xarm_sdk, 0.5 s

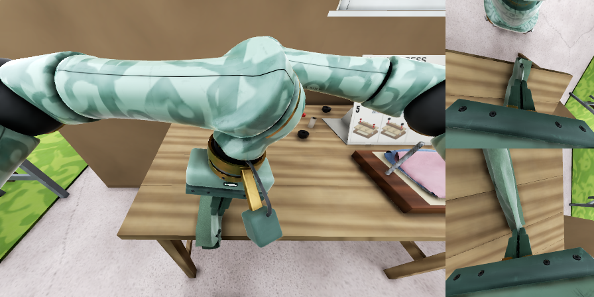R 589 -18 95, 2 38 -92, 5 92 38, 2. L 381 -2 96, 0 18 -98, 4 98 18, 2. Base. Head -3 41. Camera 248 -4 358, 75 -4 -66, -5 -100 0
right.set_servo_cartesian([588.9, -17.8, 95.0, 157.5, -0.1, 176.7])
right.set_gripper_position(16)
left.set_servo_cartesian([381.4, -1.7, 96.4, 169.8, -0.4, 177.6])
left.set_gripper_position(15)
base.move(0.0, 0.0, 0.0)
head.move(-2.9, 41.3)

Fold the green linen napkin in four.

right.set_servo_cartesian([586.2, -60.6, 56.8, 151.6, -0.2, 176.7])
right.set_gripper_position(28)
left.set_servo_cartesian([379.7, -44.5, 58.4, 162.5, -0.1, 177.7])
left.set_gripper_position(26)
base.move(0.0, -0.1, 0.0)
